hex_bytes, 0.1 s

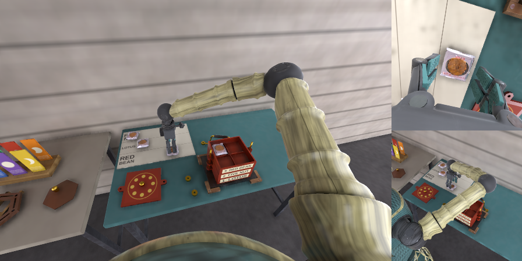R -139 632 587, 0 100 1, 18 1 -98, 78. Base. Head -10 41. Camera 694, 0 66 75, 100 0 0

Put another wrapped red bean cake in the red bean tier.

7FD8068618008008004D3800800800800800
